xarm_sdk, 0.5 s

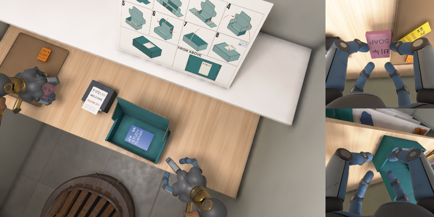R 531 -394 141, 27 49 -83, 40 73 56, 55, tips 0 -37 179, 38 0 178, 0 38 178, -37 0 179. L 666 261 119, 32 1 -95, -61 76 -20, 57, tips 0 45 178, 43 -3 178, 0 -33 175, -32 0 174. Base. Camera 534 -343 1134, 21 8 -97, 35 -94 0
right.set_servo_cartesian([530.7, -394.1, 140.5, 146.1, -0.1, 151.2])
right.set_gripper_position(241)
right.move_thumb(0.0, -37.1, 178.6)
right.move_index(37.7, -0.2, 178.2)
right.move_middle(0.0, 37.8, 178.4)
right.move_ring(-37.3, 0.1, 178.6)
left.set_servo_cartesian([665.8, 261.3, 118.6, -168.2, 14.2, -138.3])
left.set_gripper_position(250)
left.move_thumb(0.0, 44.5, 178.5)
left.move_index(42.8, -3.2, 178.0)
left.move_middle(0.2, -32.6, 174.9)
left.move_ring(-31.8, -0.2, 174.4)
base.move(0.0, 0.0, 0.0)

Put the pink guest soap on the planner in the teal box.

right.set_servo_cartesian([530.5, -394.2, 140.6, 146.1, 0.0, 151.1])
right.set_gripper_position(243)
right.move_index(38.0, 0.1, 178.2)
right.move_middle(0.0, 37.7, 178.5)
right.move_ring(-37.7, -0.1, 178.6)
left.set_servo_cartesian([616.6, 143.0, 124.5, -168.5, 14.2, -138.3])
left.set_gripper_position(184)
left.move_thumb(0.0, 36.6, 175.9)
left.move_index(31.9, 5.4, 174.8)
left.move_middle(0.2, -32.5, 174.9)
left.move_ring(-31.5, -0.2, 174.2)
